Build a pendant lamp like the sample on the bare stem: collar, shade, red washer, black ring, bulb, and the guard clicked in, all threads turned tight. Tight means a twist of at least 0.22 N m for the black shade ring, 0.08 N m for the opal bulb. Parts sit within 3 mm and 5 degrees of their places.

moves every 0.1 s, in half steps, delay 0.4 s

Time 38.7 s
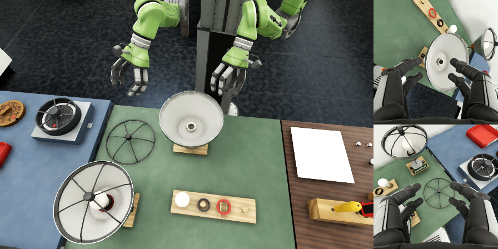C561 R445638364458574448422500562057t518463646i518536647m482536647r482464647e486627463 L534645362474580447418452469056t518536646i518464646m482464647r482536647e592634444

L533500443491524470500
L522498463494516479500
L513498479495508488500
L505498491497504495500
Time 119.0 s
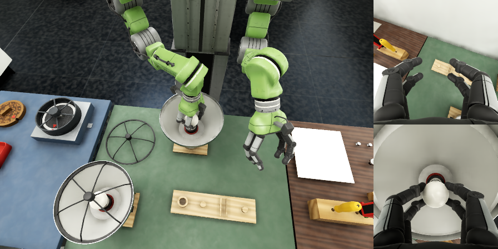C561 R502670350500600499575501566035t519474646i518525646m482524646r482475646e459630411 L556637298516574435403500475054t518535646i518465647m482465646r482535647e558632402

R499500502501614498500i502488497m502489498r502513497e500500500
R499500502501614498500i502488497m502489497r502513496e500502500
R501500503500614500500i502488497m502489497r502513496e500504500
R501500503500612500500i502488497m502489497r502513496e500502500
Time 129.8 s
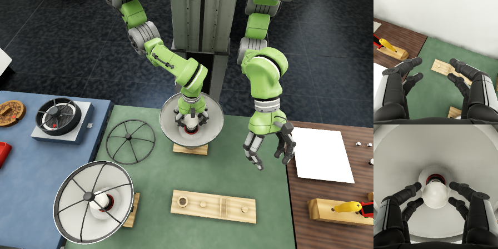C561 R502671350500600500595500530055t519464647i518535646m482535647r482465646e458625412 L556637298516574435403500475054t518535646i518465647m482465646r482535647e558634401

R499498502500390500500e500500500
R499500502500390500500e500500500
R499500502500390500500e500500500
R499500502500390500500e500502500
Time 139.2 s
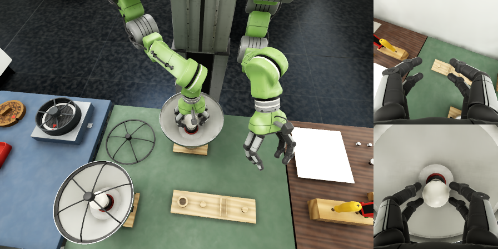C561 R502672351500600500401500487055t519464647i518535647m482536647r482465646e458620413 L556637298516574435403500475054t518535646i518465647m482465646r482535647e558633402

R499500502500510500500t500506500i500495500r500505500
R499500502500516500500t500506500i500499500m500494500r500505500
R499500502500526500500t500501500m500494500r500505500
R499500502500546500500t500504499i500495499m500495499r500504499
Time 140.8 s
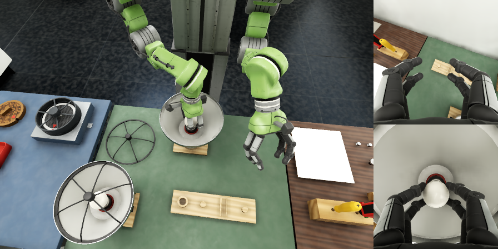C561 R502672350500600499487501599035t519475647i518526646m482526647r482475646e459631411 L556637298516574435403500475054t518535646i518465647m482465646r482535647e558633402

R497498501500602500500e500500500
R497500501500604500500e500500500
R497500501500604500500e500498500
R497498501500604500500
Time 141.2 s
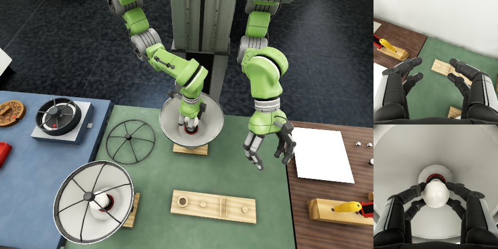C561 R502672350500600499559501581035t519475647i518526646m482526647r482475646e459632411 L556637298516574435403500475054t518535646i518465647m482465646r482535647e558632402

R497498501500602500500e500504500
R499500502498588499500e499498502
R499500502498572499500
R497498501500550500500
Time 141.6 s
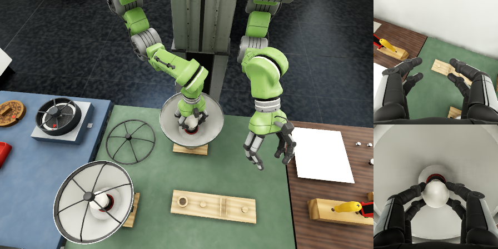C561 R502672350499600500598501518035t519475647i518526646m482526647r482475646e460632411 L556637298516574435403500475054t518535646i518465647m482465646r482535647e558632402

R497498501500530500500e500498500 Le500502500
R499498502500520500500
R499498502500518500500
R497498501500518500500
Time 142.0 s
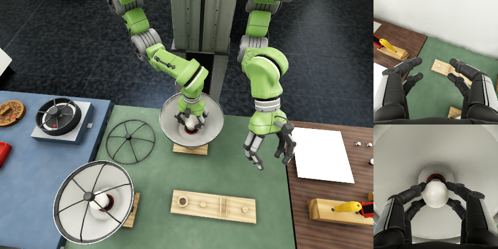C561 R502672350500600499591500459035t519475647i518526646m482526647r482475646e460633410 L556637298516574435403500475054t518535646i518465647m482465646r482535647e558632403

R497498501500518500500t500506498i500491498m500491497r500506498
R499498502498518499500t500507498m500490497r500507498
R499498502498518499500t500508498i500489497m500488497r500509498
R497498501500518500500t500509497i500488497m500487496r500510497
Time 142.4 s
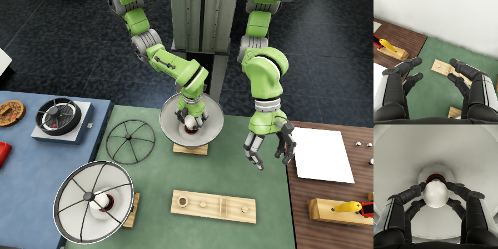C561 R502672350500600500584500445035t519475647i518526646m482526647r482475646e460633410 L556637298516574435403500475054t518535646i518465647m482465646r482535647e558632402

R497498501500520500500t500510497i500487497r500511497
R499498502500520500500m500486496
R499498504500520500500
R499498504500520500500
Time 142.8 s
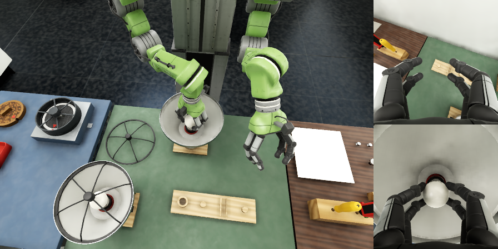C561 R502672350500600500576500435036t519475647i518527646m482526646r482475646e460634410 L556637298516574435403500475054t518535646i518465647m482465646r482535647e558632402

R499498502500518500500
R499498504500518500500
R499498504500520500500
R499498504500520500500
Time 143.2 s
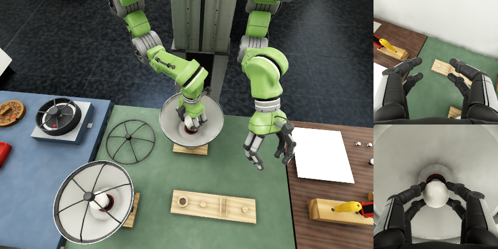C561 R502672350500600500565500424035t519475646i518527646m482526646r482475646e460635410 L556637298516574435403500475054t518535646i518465647m482465646r482535647e558632402

R499498504500520500500
R499498504499520502500
R499498502500498500500
hold
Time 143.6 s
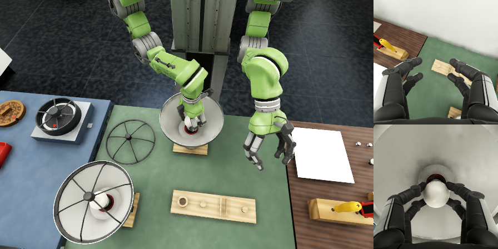C561 R502672350500600500555500416035t519475646i518526647m482526646r482475646e460635410 L556637298516574435403500475054t518535646i518465647m482465646r482535647e558632402

hold
hold
hold
Rt499508498i500488497m500488497r500509498
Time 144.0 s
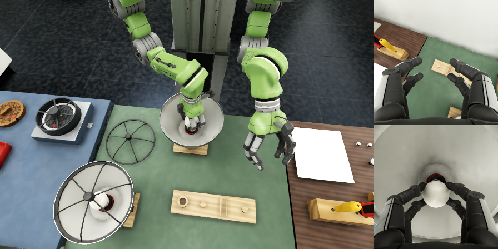C561 R502672350500600500552500415036t519475647i518527647m482526646r482475646e460635410 L556637298516574435403500475054t518535646i518465647m482465646r482535647e558632402

Rt500503499i500495499m500495499r500504499
Rt500499500i500501500m500501500r500499500
Rt500499500r500499500
Rt500498500i500502500m500502500r500498500
Rt500498500i500502500m500502500r500498500
Rt500495500i500504500m500504500r500495500
Rt500492500i500509500m500509500r500490500
Rt499493500i500507500m500507500
Ri500504500r500494500
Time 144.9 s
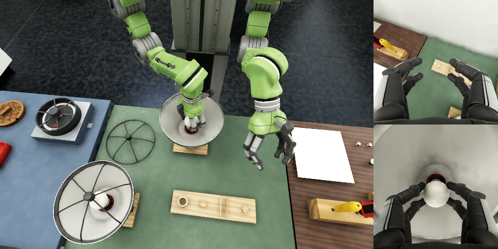C561 R502672350500600500552500414042t519472647i518530647m482529647r482473646e460635410 L556637298516574435403500475054t518535646i518465647m482465646r482535647e558632402

hold
Rt500499500
hold
hold
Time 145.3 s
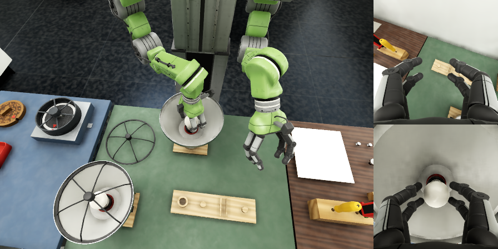C561 R502672351500600500552500414056t518464647i518537647m482536647r482464646e460635410 L556637298516574435403500475054t518535646i518465647m482465646r482535647e558632402

Re497490503 Le500502500
R499498502
R499496502
R499480502
R499458502498496499500
R497446503492474498500
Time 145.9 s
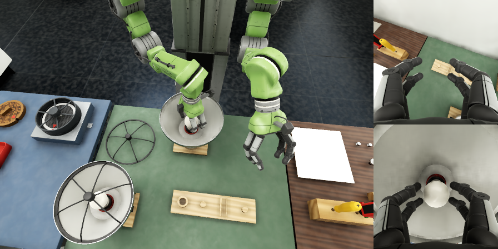C561 R502672351500600500552500414057t519464647i518537647m482536647r482464646e460634410 L556637298516574435403500475054t518535646i518465647m482465646r482535647e558632402

R493442502487446496500
R489442501482424496500
R488446498478414497500
R480450496476410503500
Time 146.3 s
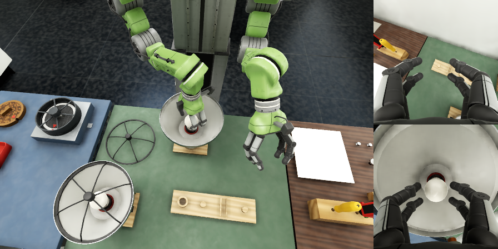C561 R502665351501600498558498418057t519464647i518537647m482536647r482464646e459630411 L556637298516574435403500475054t518535646i518465647m482465646r482535647e558632402

R471456491475410511500e486492523
R459464485477412520500e490498518
R448470479477412526500e494500519
R437476474481414534500e496498518
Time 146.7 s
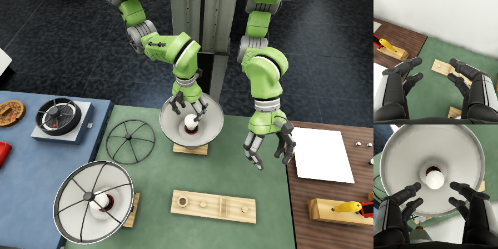C561 R499653350508599485594488467057t519464647i518537647m482536647r482464646e456625416 L556637298516574435403500475054t518535646i518465647m482465646r482535647e558632402

R428484469483416541500e500500515
R422488467485418546500e503502511
R419488466489418549500e506510508 Le501492504
R419488466492420552500e508516502
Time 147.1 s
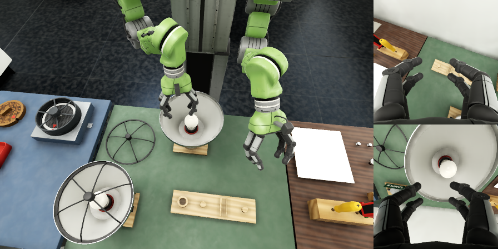C561 R488647345504596473595505531057t519464647i518537647m482536647r482464646e454625420 L556637298516574435403500475054t518535646i518465647m482465646r482535647e558633402

R419488466494420553500
R419490466497422556500
R421488466499424556500
R421488466503426558500
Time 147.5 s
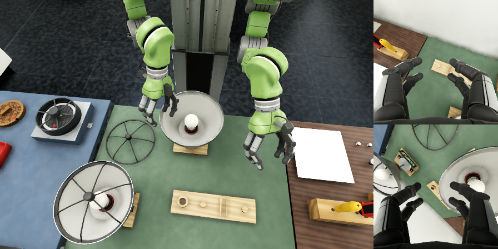C561 R471644337491593463554536576057t519464647i518537647m482536647r482464646e455627422 L556637298516574435403500475054t518535646i518465647m482465646r482535647e558632402

R421490466504428560500
R431492472506438554500
R445492476505450544500
R461494483504466533500
